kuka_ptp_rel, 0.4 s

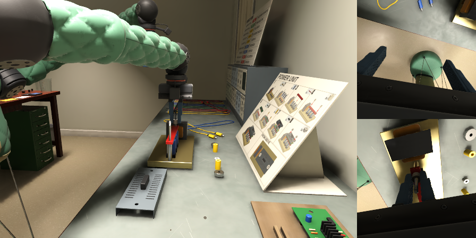R joints 105 18 -100 89 -76 85 -18, 802 79 909, 0 0 -100, 100 -5 0, 15. L joints 132 56 -111 110 116 -96 51, 672 310 1091, 0 1 -100, 0 -100 -1, 110. Torso joints 474. Camera 841 -711 1107, -4 97 -24, 100 4 1

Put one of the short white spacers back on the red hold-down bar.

R: PTP_REL {A1 -0.45, A2 -0.02, A3 -0.26, A4 0.07, A5 -0.42, A6 -0.43, A7 0.06}
R: GRIP(0.0)
